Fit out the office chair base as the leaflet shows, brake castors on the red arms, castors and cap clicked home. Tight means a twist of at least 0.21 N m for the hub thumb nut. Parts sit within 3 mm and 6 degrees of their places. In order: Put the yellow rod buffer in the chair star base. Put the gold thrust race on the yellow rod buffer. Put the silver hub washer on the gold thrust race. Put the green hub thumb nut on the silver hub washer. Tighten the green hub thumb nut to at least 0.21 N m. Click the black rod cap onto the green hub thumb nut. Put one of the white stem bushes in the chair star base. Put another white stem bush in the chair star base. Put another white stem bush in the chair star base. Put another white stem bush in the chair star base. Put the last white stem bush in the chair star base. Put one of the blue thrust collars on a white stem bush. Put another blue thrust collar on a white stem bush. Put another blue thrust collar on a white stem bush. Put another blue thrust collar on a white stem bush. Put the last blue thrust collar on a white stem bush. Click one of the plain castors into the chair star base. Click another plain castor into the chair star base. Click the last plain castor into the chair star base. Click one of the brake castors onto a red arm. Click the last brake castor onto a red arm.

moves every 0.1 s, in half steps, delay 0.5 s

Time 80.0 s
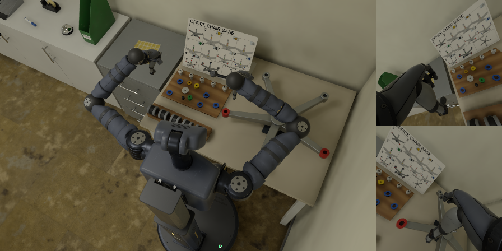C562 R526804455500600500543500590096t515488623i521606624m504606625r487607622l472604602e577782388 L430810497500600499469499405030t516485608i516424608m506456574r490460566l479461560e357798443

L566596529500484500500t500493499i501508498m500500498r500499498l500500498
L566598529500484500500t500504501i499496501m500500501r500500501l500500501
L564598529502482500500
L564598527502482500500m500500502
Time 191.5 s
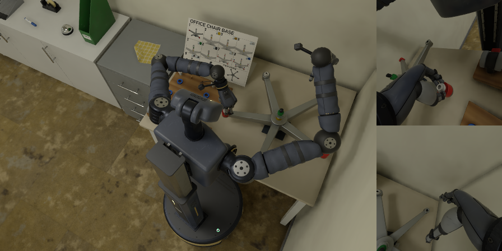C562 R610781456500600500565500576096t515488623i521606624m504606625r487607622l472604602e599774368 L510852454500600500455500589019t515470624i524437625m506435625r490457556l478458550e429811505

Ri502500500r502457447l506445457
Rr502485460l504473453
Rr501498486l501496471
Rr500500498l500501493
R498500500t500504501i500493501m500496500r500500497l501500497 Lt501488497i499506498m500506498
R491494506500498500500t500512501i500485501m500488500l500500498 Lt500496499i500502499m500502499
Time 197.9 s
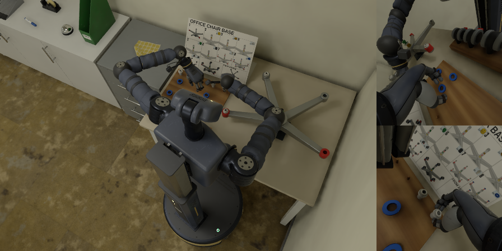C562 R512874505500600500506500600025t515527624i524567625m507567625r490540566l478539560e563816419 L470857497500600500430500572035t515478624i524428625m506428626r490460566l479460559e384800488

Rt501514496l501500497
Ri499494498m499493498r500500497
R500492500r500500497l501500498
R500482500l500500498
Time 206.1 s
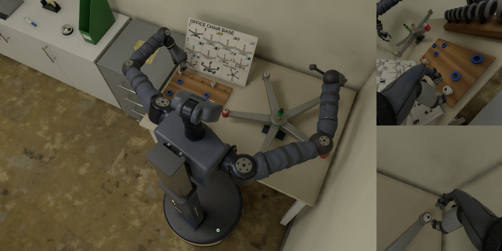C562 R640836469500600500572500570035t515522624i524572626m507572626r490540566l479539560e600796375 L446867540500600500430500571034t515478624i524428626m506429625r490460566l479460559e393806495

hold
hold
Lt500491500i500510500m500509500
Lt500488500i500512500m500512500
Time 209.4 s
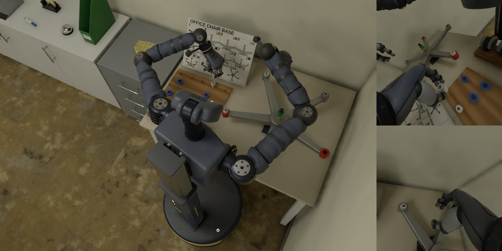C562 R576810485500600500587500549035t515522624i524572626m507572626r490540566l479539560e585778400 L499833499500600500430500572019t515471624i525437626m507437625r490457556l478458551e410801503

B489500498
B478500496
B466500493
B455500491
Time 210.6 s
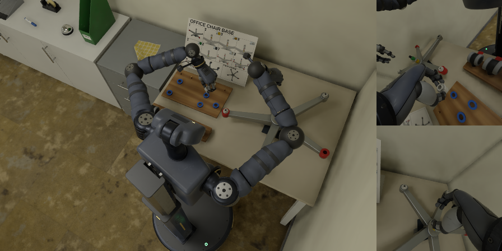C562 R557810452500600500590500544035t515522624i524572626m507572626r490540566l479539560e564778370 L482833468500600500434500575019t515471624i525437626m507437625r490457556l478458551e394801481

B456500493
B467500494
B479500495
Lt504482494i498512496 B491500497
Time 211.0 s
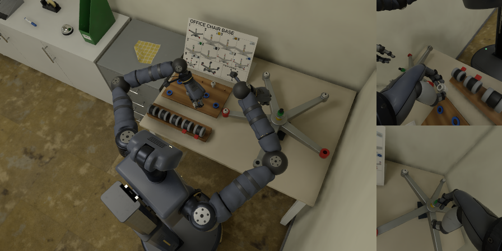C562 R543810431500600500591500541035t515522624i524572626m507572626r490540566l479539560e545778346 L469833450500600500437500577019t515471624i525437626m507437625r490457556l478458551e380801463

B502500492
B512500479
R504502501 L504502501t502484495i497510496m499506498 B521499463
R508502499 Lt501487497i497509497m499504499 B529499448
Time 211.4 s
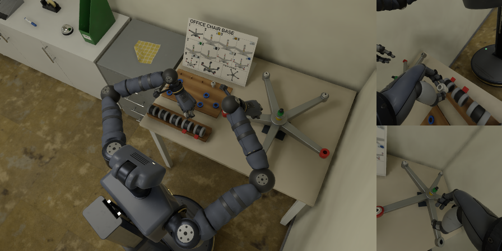C562 R533810419500600500592499540035t515522624i524572626m507572626r490540566l479539560e535778333 L460832439501600500438500578019t515471624i525437626m507437625r490457556l478458551e371801454

R509504496 L508500499500500502500t500487497 B535498438
L506500499 B539498431
B541497427
R500498498 L502500498 B541497428
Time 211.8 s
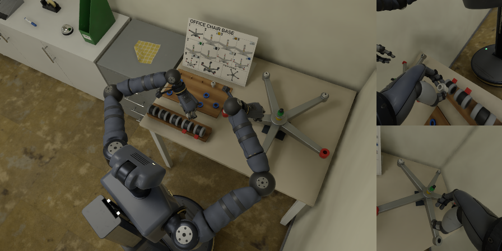C562 R542810415501600500594500535035t515522624i524572626m507572626r490540566l479539560e538778329 L469833439501600500442501582019t517471624i525437626m506437625r490457556l478458551e382801458

B538497432
B534498442
L496498499 B528499453
B520499466
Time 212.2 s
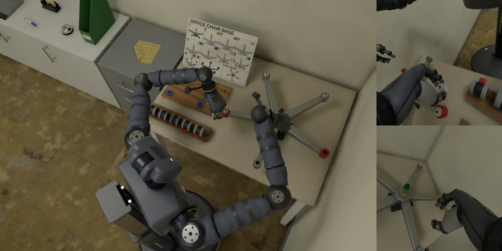C562 R572810398500600500599500515035t515522624i524572626m507572626r490540566l479539560e551778314 L505833436500600500459500591020t516471624i524437626m505437625r490457556l478458551e423801472

R494498503 B510499480
L494498501
R492496503 L492496501t500487496
L494498503
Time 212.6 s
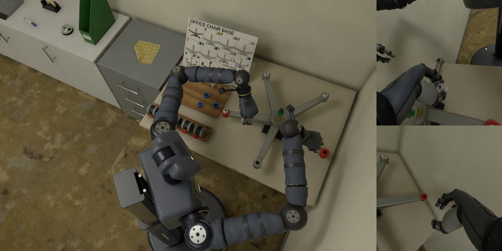C562 R595810377500600500600500498035t515522624i524572626m507572626r490540566l479539560e559778299 L536833426499600500476500597019t516471624i524437626m505437625r490457556l478458551e462801477

hold
hold
hold
hold
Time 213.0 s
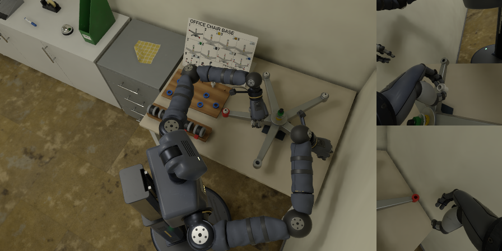C562 R598810373500600500600500494035t515522624i524572626m507572626r490540566l479539560e560778296 L541833424500600500480500598019t516471624i524437626m505437625r490457556l478458551e469801477

hold
hold
hold
L502496489
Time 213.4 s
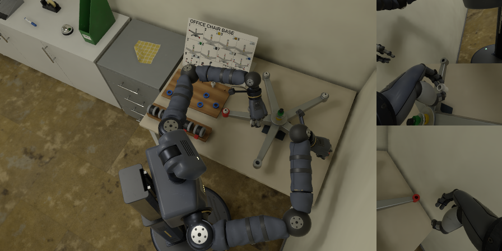C562 R598810374500600500600500494035t515522624i524572626m507572626r490540566l479539560e560778297 L541833424500600500480500598019t515471624i524437626m505437625r490457556l478458551e468801477

L502492475
L506496452500498500500
L510504429
L514514406500496500500
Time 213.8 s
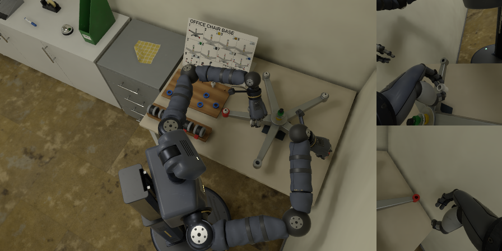C562 R598810374500600500600500494035t515522624i524572626m507572626r490540566l479539560e560778297 L541833425500600500480500598019t515471624i524437626m505437625r490457556l478458551e468801477

L515520392e555504480
L514524386500496500500
L515526390500496500500t500485496m501505498
L511530403500496498500t501483495i499511497m501506498
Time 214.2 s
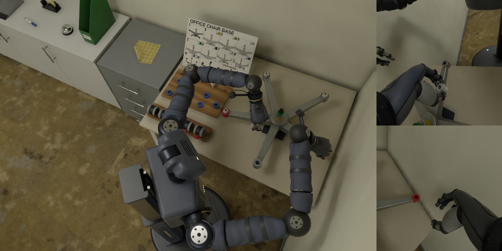C562 R598810374500600500600500494035t515522624i524572626m507572626r490540566l479539560e560778296 L542832415500600500479500598019t515471624i524437626m505437625r490457556l478458551e473802476

L510530421t501482494m500507497
L507522448498498498500
L503516471498498500500t503482495m500508497
L500508488i497511496m500508497
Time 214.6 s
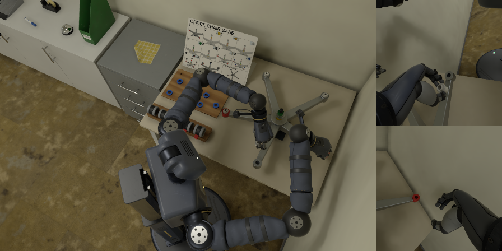C562 R598810374500600500600500494035t515522624i524572626m507572626r490540566l479539560e560778297 L545837392499600501476499597019t514471624i524437626m506437625r490457556l478458551e487803470

hold
L500500500
hold
hold
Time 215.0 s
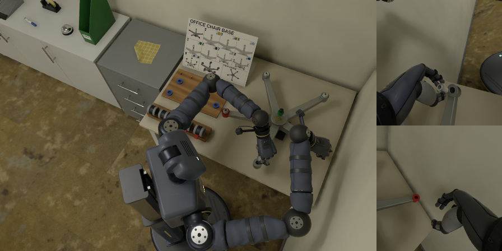C562 R598810374500600500600500494035t515522624i524572626m507572626r490540566l479539560e560778297 L547842380500600500475500597019t514470624i525437626m506437626r490457556l478458551e494806465

L496506503
L491512506
L487518506
L485520507
L491518504e491500506
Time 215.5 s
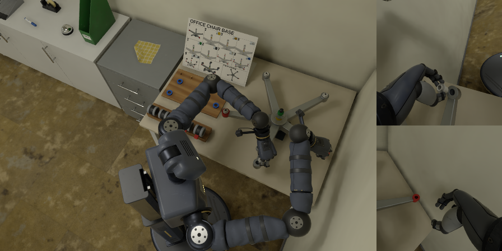C562 R598810374500600500600500494035t515522624i524572626m507572626r490540566l479539560e560778297 L547843379500600500474500597019t514471624i524437626m506437625r490457556l478458551e495806464

L496516503
L500512500
L500510500t504481494
hold
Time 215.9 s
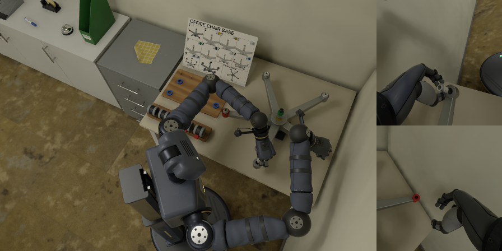C562 R598810374500600500600500494035t515522624i524572626m507572626r490540566l479539560e560778296 L545846380500600500474500597019t514471624i524437626m506437625r490457556l478458551e492808466

L500502500
Lt502484495i498510497m500506497
Lt502487497i498509498m500505498
hold
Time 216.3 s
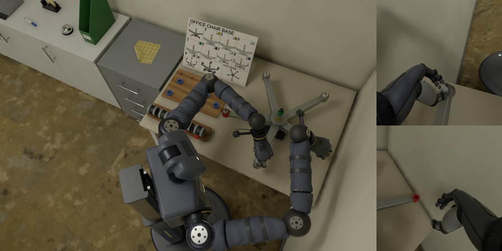C562 R598810374500600500600500494035t515522624i524572626m507572626r490540566l479539560e560778296 L544849381500600500474500597019t514471624i524437626m506437625r490457556l478458551e491808466

L500508500
L500516500
L500518500
L500514500
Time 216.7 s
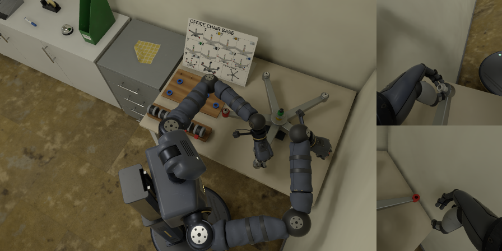C562 R598810374500600500600500494035t515522624i524572626m507572626r490540566l479539560e560778296 L544849381500600500474500597019t515471624i524437626m506437625r490457556l478458551e491808466

L500508500
L500504502t501486496i498510497
Lt501484495i498511496m500505498
Lt501482494m500506498
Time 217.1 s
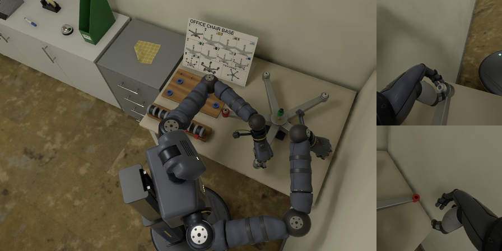C562 R598810374500600500600500494035t515522624i524572626m507572626r490540566l479539560e560778296 L544852381500600500474500597020t516471624i524437626m506437625r490457556l478458551e491810466

R500498500 Lt501486496i498509497m500505498
R491492497 Lt500495499i499503499m500502499
R481484493 Lt500501500i500499500m500499500
R457472487 Lt500502500i500498500m500498500
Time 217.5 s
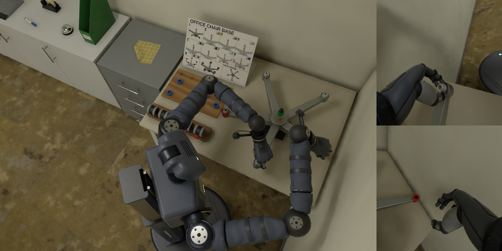C562 R598810374500600500600500494035t515522624i524572626m507572626r490540566l479539560e560778296 L544853380500600500475500597019t516471624i524437626m506437625r490457556l478458551e491810466

R438464481e489456475 Lt500503500i500497500m500496500
R425462477e482436469 L500492500t500504500i500495500m500495501
R425468477e478434469 L501476504t500507500i500490500m500491501r500502503l500501501
R442480482e480448481 L503456518t500504500i500493500r500503504l501502506
R463490488e487468486 L503446538500498500500i500497500m500496500r500501505l500501504
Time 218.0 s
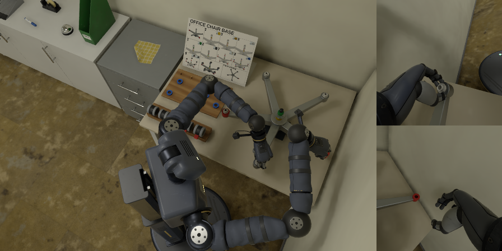C562 R595808373500600500600500494035t515522624i524572626m507572626r490540566l479539560e560776295 L544853381500600500475500597022t516473624i524436626m506437625r490457556l478458551e491810466

R483498495e495488493 L503456575500496500500t500499500i500501500r500501503l500501503
L503474605500496500500r500500502l500500502
L498490622500496500500r500500502
L490498626500494502500r500500502
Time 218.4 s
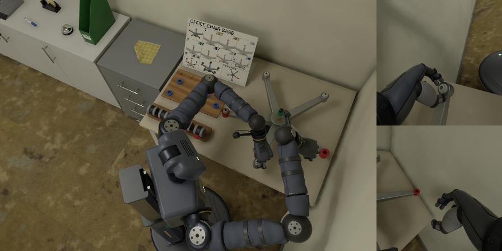C562 R580801368501600500600499494035t515522624i524572626m507572626r490540566l479539560e556764289 L544849381500600500474500597034t515478624i524428626m506430625r490458557l478459552e491808467

L485502623r500500502l500500502
L481504621502496500500r500500502e429488521
L477508620502496500500r500500502e432488516
L473510621500494500500r500500502l501500501e431488514
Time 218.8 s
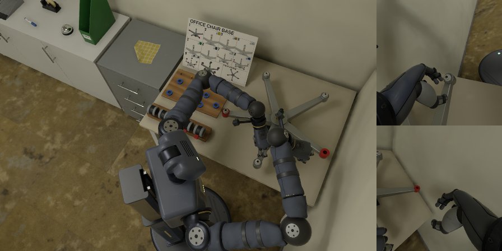C562 R576800367500600500600500494035t515522624i524572626m507572626r490540566l479539560e555762288 L545842398500600500472500596036t515478624i524428626m506428625r490460562l478460557e479805473

L468512617
L464512616500496500500l501501501
L460514615502496502500
L455516614502494502500
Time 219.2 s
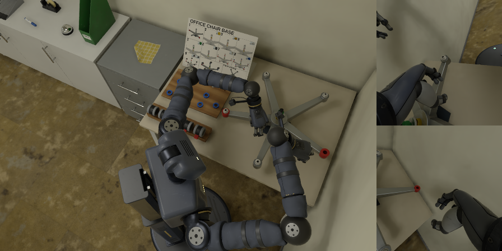C562 R576800367500600500600500494035t515522624i524572626m507572626r490540566l479539560e555762288 L542842425500600500469500595036t515478624i524428626m506428625r490459564l478460559e463803478

L453516612
L449518611500496500500
L444520608500494500500
L439520604e471488499
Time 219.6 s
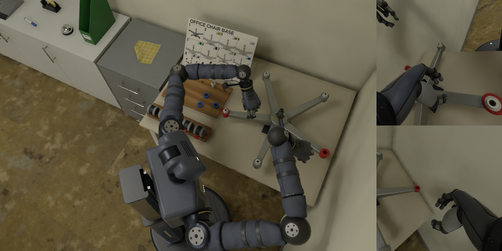C562 R576800367500600500600500494035t515522624i524572626m507572626r490540566l479539560e555763288 L535845450500600499465501594036t515478624i524428626m506428625r490459566l479461560e450802480

L437522603502496502500
L435524601502494500500
L430530596
L427530592500496502500
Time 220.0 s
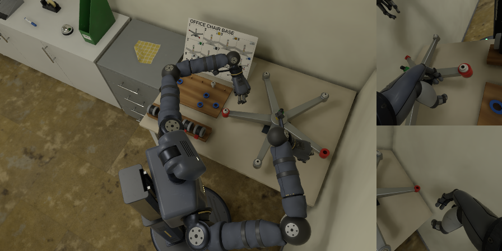C562 R576800367500600500600500494035t515522624i524572626m507572626r490540566l479539560e555763288 L524848474500600499462501593036t515478624i524428626m506428625r490460566l479461560e442801480

L435532577500496502500
L446534561
L462530539502498502500
L477520520
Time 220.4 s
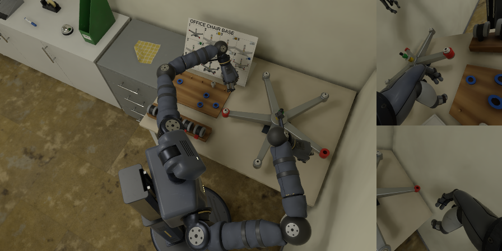C562 R576800367500600500600500494035t515522624i524572626m507572626r490540566l479539560e555762288 L511853496501600500459501591036t515478624i524428626m506428625r490460566l479461560e438800479

L491510508
hold
hold
hold
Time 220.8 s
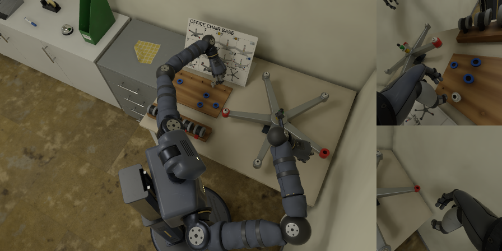C562 R576800367500600500600500494035t515522624i524572626m507572626r490540566l479539560e555762288 L498860512500600499457501590036t515478624i524428626m506428625r490460566l479461560e439802479

hold
L498510500i500501500m500501500
L496522499
L496538499
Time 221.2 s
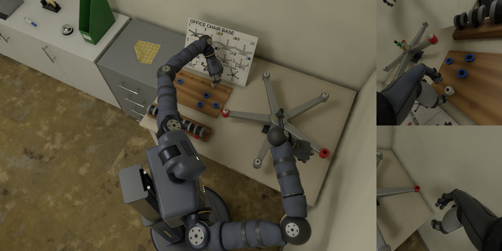C562 R576800367500600500600500494035t515522624i524572626m507572626r490540566l479539560e555762288 L496862513500600500456500590036t515478624i524428626m506428625r490460566l479461560e439802479

L498548500
L500542500
L500528498
L498514500
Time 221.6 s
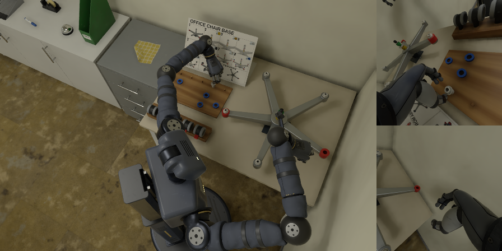C562 R576800367500600500600500494035t515522624i524572626m507572626r490540566l479539560e555762288 L496865513500600500456500590035t515478624i524428626m506428625r490460566l479461560e439803479

hold
hold
hold
Lt500492500i500510500m500508500
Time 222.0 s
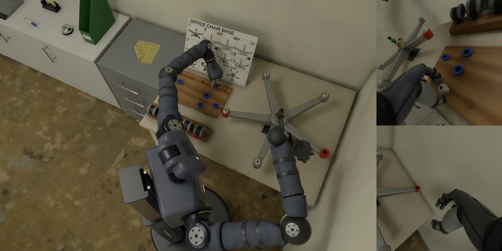C562 R576800367500600500600500494035t515522624i524572626m507572626r490540566l479539560e555762288 L495873513500600500456500590035t515478624i524429626m506429625r490460566l479461560e441805479

Lt500488500i500512500m500512500
Li500508499
Lt499500500i499503499m500501500
Lt500493497i499505498m500502498r500500499l500500499
Lt501485495i498508498m500506497r500500497l500500497
Lt502480493i498510497m500508496l501500497
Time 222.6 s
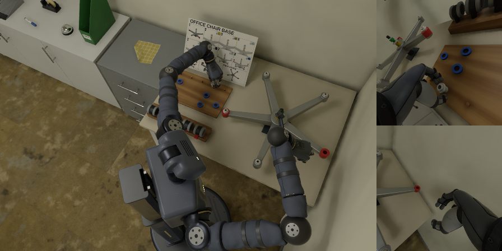C562 R576800367500600500600500494035t515522624i524572626m507572626r490540566l479539560e555762288 L495874513500600500456500590022t515473625i524436626m506435626r490460566l479461560e441805479

L500500498t502481494m500509496r500500497
L500494498i499510497r500500497l501499497
L500482500
L502464500500496500500r500500497
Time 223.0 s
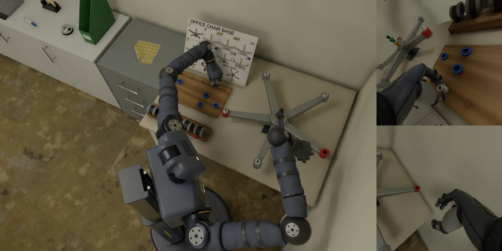C562 R576800367500600500600500494035t515522624i524572626m507572626r490540566l479539560e555762288 L495873514500600500456500590021t515472624i524438625m506436625r490460565l479461559e441805479

L506450499500492500500r500500497l500500498
L522434498500484498500
L548422497500474498500r500499497l500500498
L574420495500466500500
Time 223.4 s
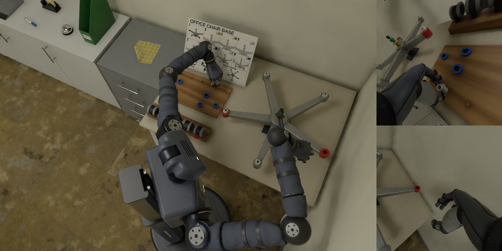C562 R576800367500600500600500494035t515522624i524572626m507572626r490540566l479539560e555762288 L495873513500600500456500590019t515471624i524438626m506436625r490460561l479461556e441805479

L595428487500462500500
L608440481500460500500r499499499l500499499e533492504
L615450475500458500500e541494503
L616458469500458500500e545498502
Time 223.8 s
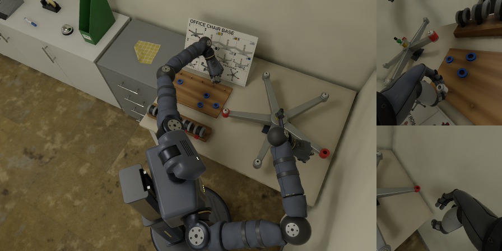C562 R576800367500600500600500494035t515522624i524572626m507572626r490540566l479539560e555762288 L499861513500600500449500586018t515471624i525439626m507436625r490460558l479460553e438801479

L615466463500458500500m499510496r500498499l500499499e547496502
L617470459500460500500
L615474453500460500500
L612478445502458498500
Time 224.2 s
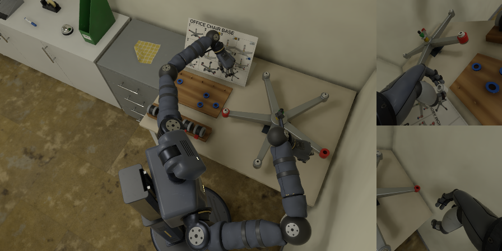C562 R576800367500600500600500494035t515522624i524572626m507572626r490540566l479539560e555762288 L519847510500600500427500568018t515471624i525439626m507436625r490459557l479460552e445800480

L611480439502458498500
L608482436500460500500
L605486430500460500500
L602488425500458500500e567486480
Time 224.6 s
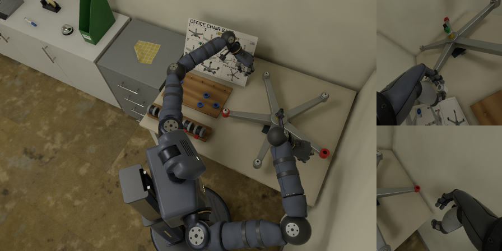C562 R576800367500600500600500494035t515522624i524572626m507572626r490540566l479539560e555762288 L544839502499600500410499543018t515471624i525439626m506436625r490457556l478458551e457800479

L599490419500458498500e571484475
L594492414502460498500e579484467
L589494409502462500500e586488460
L585496406500470500500t503482494e585488452
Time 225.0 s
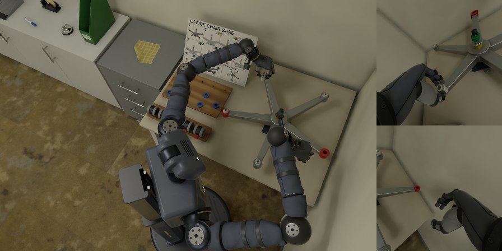C562 R576800367500600500600500494035t515522624i524572626m507572626r490540566l479539560e555762288 L567835489499600500401499515018t515471624i525439626m506436625r490457556l478458551e470799477

L580498402e584490446
L575500399500494500500e577492441
L570502394e576494436
L566504391e567494433
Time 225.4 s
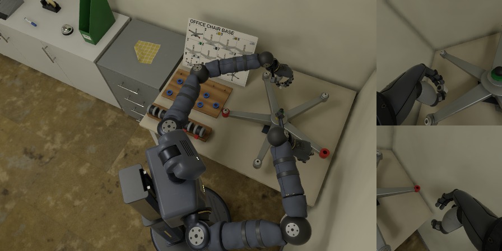C562 R576800367500600500600500494035t515522624i524572626m507572626r490540566l479539560e555762288 L588833472500600500401500486018t515471624i525439626m506436625r490457556l478458551e487796470

L559506388
L554506385
L548510384
L544514382
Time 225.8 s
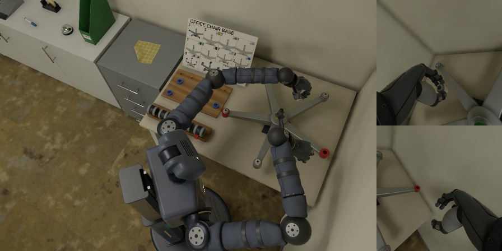C562 R576800367500600500600500494035t515522624i524572626m507572626r490540566l479539560e555762288 L605833450499600500403499475018t516471624i525438626m506436625r490457556l478458551e504794457

Re498500500 L538518381e544500415
L529522387
L521524401
L513526425
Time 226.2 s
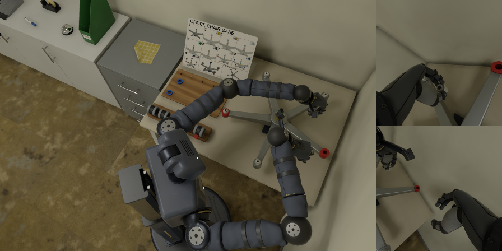C562 R576800367500600500600500494035t515522624i524572626m507572626r490540566l479539560e555762288 L617834426499600500403499475018t516471624i525438626m506436625r490457556l478458551e518794441

L508522454
L504514477t501482495
L501506492
hold
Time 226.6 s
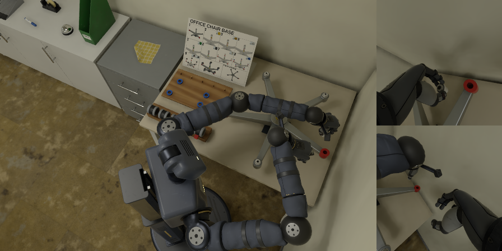C562 R576800367500600500600500494035t515522624i524572626m507572626r490540566l479539560e555762288 L624839402499600500403499475018t516471624i525438626m506436625r490457556l478458551e526795423

hold
hold
L497504496
L494510491
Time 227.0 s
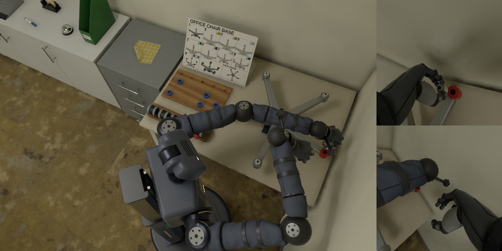C562 R576800367500600500600500494035t515522624i524572626m507572626r490540566l479539560e555762288 L626843392500600500403500475018t516471624i525438626m506437625r490457556l478458551e527796418

L492518487
L493520485
L496520491
L499516494
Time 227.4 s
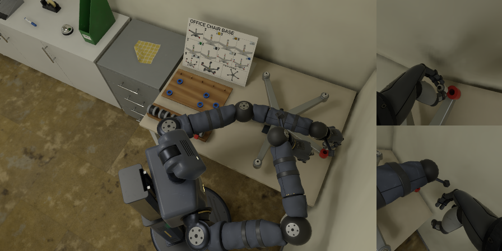C562 R576800367500600500600500494035t515522624i524572626m507572626r490540566l479539560e555762288 L626843392500600500403500475018t516471624i525439626m506437625r490457556l478458551e527797418

L500512500
L498508500
L498504500
hold
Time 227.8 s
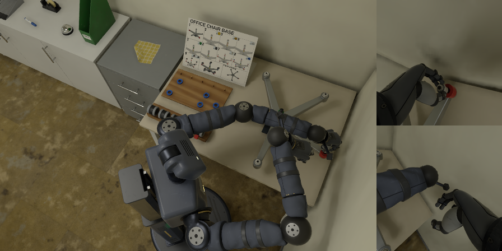C562 R576800367500600500600500494035t515522624i524572626m507572626r490540566l479539560e555762288 L624847390500600500403500475018t516471624i525439626m506437625r490457556l478458551e527799418

L500500500
hold
L500502500
L500508500
